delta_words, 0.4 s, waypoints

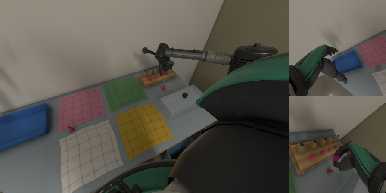R 124 482 613, 0 100 -1, 49 1 87, 13, tips 15 32 125, 24 61 126, 6 59 125, -10 43 56, -22 41 52. L -506 216 215, 0 100 0, 58 0 -81, 96, tips 15 12 123, 21 -106 124, 4 -106 125, -13 -107 122, -28 -104 102. Base. Head -36 49. Camera 593, 1 77 64, 100 -2 0

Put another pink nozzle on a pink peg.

R left 27 down 18 away 42 cw 9 close 13t502510497i498492498m500498498r500500500l501500501 L right 0 tipaway 0 B500500500
